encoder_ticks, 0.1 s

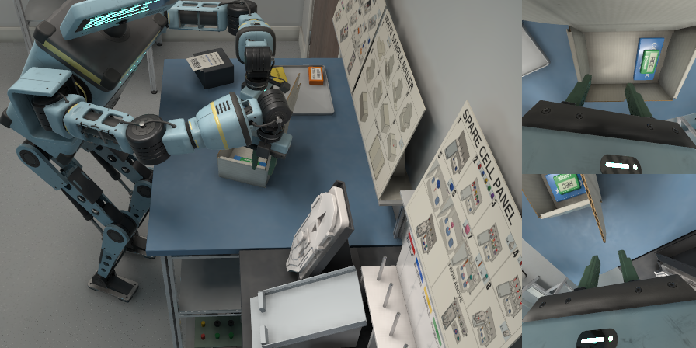R joints 130 19 -82 50 93 -108 -57, 642 -195 181, -10 0 -100, 100 0 -10, 34. L joints 123 18 -80 86 91 -100 55, 541 56 125, 1 0 -100, -23 -97 0, 61. Torso joints 350. Base. Camera 958 -1286 1318, -20 67 -72, 95 31 3
3528,2260,1112,2622,3109,816,1400,34,3448,2251,1134,3025,3080,908,2674,61,350,0,0,2048

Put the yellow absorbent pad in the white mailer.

3530,2259,1112,2621,3109,814,1400,34,3446,2368,1137,3101,3093,902,2531,61,349,0,0,2048
